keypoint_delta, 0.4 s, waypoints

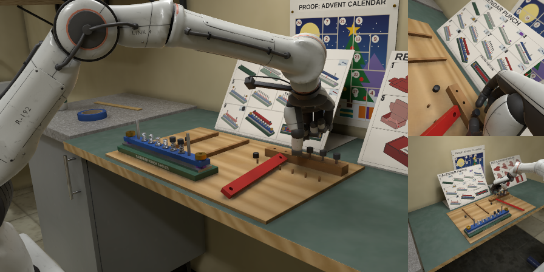R 222 331 961, 2 100 7, 33 -7 94, 14, tips 24 42 154, 25 92 157, 9 62 105, -14 57 94, -31 56 85. Base. Camera 1229, -1 28 96, 100 5 0

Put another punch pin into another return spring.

R500500500503499509497501491t500506500i501492500m500500500r500500499l500500500 B500500500
